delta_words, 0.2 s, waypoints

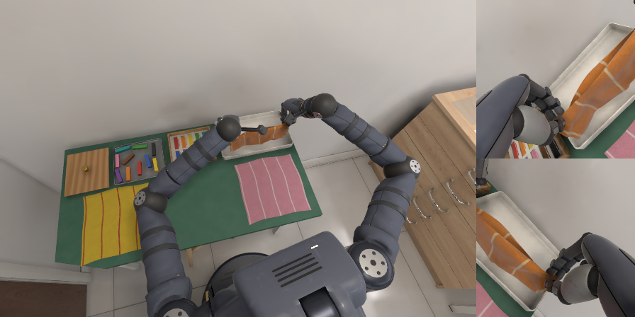R 208 753 564, 1 100 0, -47 1 88, 3, tips 16 38 124, 21 55 126, 4 57 125, -13 50 121, -28 52 109. L 9 782 514, 0 100 0, -1 0 -100, 1, tips 16 -42 122, 21 -58 124, 4 -58 124, -12 -55 122, -28 -56 109. Base. Camera 924, 3 88 47, 100 -3 0

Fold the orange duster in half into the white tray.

R left 7 up 1 near 10 tipaway 0 close 2t500501500i500498499r500501500l500500500 L left 8 near 11 ccw 1 close 1t500493498i500506498m500502499r500500500l500500500 B500500500
